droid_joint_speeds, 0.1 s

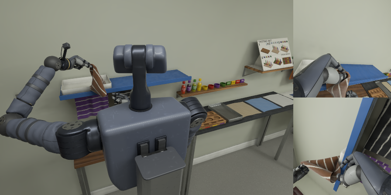R joints 23 14 -32 89 7 20 118, 600 -7 1297, 14 87 47, 94 -27 21, 10, tips 15 30 124, 16 67 125, 6 43 74, -10 40 66, -22 39 59. L joints 80 49 -46 102 82 -53 68, 594 111 1517, 13 -86 -50, -98 -3 -21, 0, tips 14 -41 124, 17 -52 126, 6 -45 63, -11 -43 56, -22 -42 51. Torso joints 923. Base. Camera -455 174 1816, 83 -32 -45, -37 -93 -1

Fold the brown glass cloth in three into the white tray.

[0.03, -0.33, -0.02, -0.38, 0.28, 0.42, -0.24, 0.94, -0.001, -0.045, 0.012, -0.010, 0.056, 0.013, 0.000, 0.000, 0.026, 0.000, -0.001, 0.026, 0.000, 0.000, 0.016, 0.00, 0.00, 0.00, 0.00, 0.00, 0.00, 0.00, 1.00, 0.000, 0.000, 0.000, 0.000, 0.000, 0.000, 0.000, 0.000, 0.000, 0.000, 0.000, 0.000, 0.000, 0.000, 0.000, 0.001, 0.000, 0.000, 0.00]
